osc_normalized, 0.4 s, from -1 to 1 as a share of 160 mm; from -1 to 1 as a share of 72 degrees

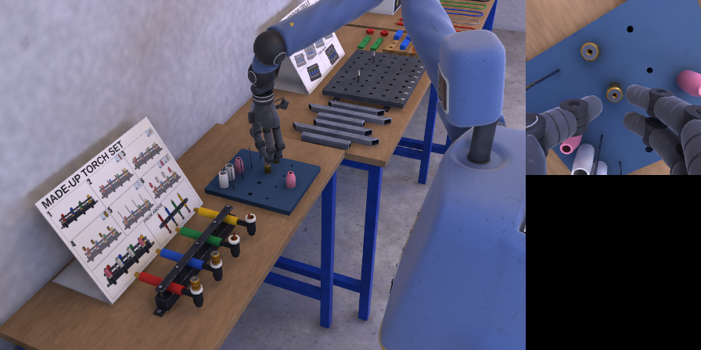R 684 -232 70, 0 0 -100, -89 46 0, 22, tips 0 -23 176, 15 22 178, -15 22 178. Base. Camera -79 963 998, 45 -68 -58, -86 -52 -5

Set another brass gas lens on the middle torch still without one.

[0.008, 0.001, -0.200, -0.002, -0.001, 0.000, 0.70, 0.000, 0.000, 0.000, 0.000, 0.000, 0.000, 0.000, 0.000, 0.000, 0.000, 0.000, 0.000]
